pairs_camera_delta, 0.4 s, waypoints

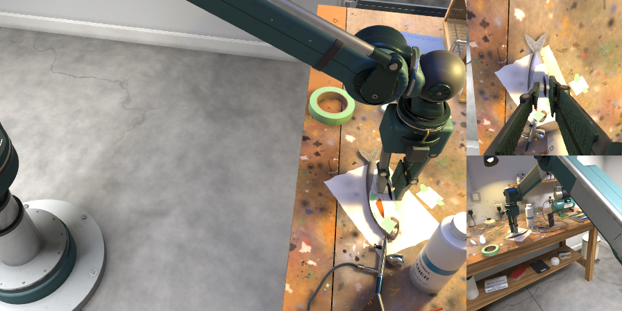R 335 59 1026, 0 62 78, 100 3 -2, 23. Camera 1742, 0 -62 -78

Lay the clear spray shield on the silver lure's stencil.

position x=+0 y=-1 z=-1 grip=+9
